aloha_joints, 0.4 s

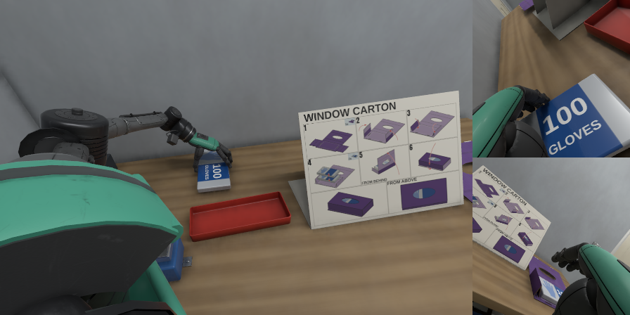R joints 3 64 -2 108 128 -34 -68, 519 -250 145, 46 49 -74, 50 55 67, 96, tips 15 -12 123, 21 106 124, 4 106 125, -12 106 122, -28 103 103. L joints 84 85 -103 54 146 -63 -85, 412 621 28, -2 -6 -100, -82 57 -2, 96, tips 15 12 122, 20 -108 123, 3 -107 124, -12 -110 120, -28 -102 104. Torso joints 250. Base. Head 50 31. Camera 111 70 499, 49 66 -58, 76 -64 -9
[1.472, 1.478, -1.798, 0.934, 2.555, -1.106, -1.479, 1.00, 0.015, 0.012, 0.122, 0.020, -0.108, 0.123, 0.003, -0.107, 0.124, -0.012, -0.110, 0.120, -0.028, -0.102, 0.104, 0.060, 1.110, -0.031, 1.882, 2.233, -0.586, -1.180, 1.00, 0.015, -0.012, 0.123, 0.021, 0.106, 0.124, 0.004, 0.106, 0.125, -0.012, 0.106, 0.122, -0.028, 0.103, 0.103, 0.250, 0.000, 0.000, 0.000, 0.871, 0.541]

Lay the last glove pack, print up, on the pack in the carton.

[1.610, 1.689, -1.699, 1.317, 2.291, -1.128, -1.219, 0.93, 0.015, -0.004, 0.125, 0.020, -0.095, 0.127, 0.004, -0.102, 0.125, -0.012, -0.107, 0.121, -0.028, -0.102, 0.103, 0.059, 1.110, -0.029, 1.882, 2.233, -0.587, -1.179, 1.00, 0.015, -0.012, 0.123, 0.021, 0.106, 0.125, 0.004, 0.107, 0.125, -0.012, 0.106, 0.122, -0.028, 0.104, 0.102, 0.250, 0.000, 0.000, 0.000, 0.871, 0.541]
